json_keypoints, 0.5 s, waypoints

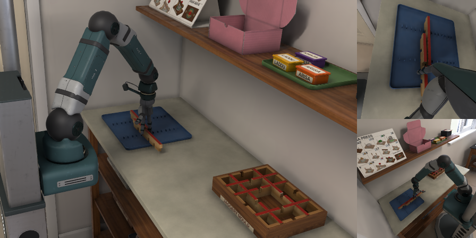R 418 236 83, -39 -46 -80, 52 61 -60, 96, tips 15 -36 106, 27 114 121, 4 150 106. Base. Camera -215 -1279 908, 42 80 -42, 89 -45 5
{"arm": {"points": [465.3, 291.4, 178.6, 388.3, 200.9, 118.2, 448.1, 271.3, 48.0], "thumb": [14.9, -36.1, 106.4], "index": [26.7, 114.4, 120.6], "middle": [4.2, 149.5, 105.7]}, "base": [0.0, 0.0, 0.000]}

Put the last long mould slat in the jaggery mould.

{"arm": {"points": [465.2, 291.4, 167.7, 388.4, 201.1, 107.0, 448.2, 271.6, 37.0], "thumb": [14.8, -36.5, 105.9], "index": [27.2, 117.1, 119.1], "middle": [4.3, 150.0, 105.3]}}
